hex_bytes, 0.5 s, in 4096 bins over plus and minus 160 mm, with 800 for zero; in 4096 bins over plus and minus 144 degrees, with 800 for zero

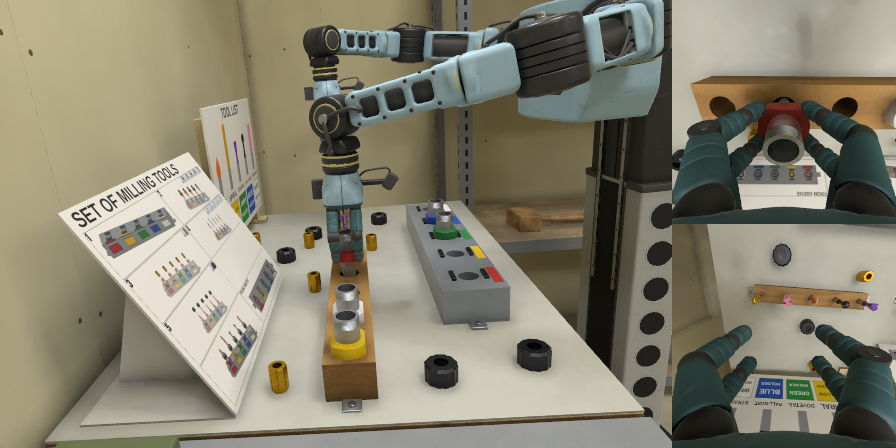R -25 140 1196, 0 100 0, 5 0 -100, 60, tips 19 -39 131, 19 38 132, -19 38 132, -19 -38 132. L -5 280 765, -1 100 0, -3 0 -100, 32, tips 20 23 130, 19 -25 130, -19 -24 131, -19 24 130. Base. Camera 376, -3 29 96, 100 9 0

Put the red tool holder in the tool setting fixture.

800800800800800800751800800800800800800800800800800800800BCE91B638800800800D8B800800800800800800800800800800800800800800800
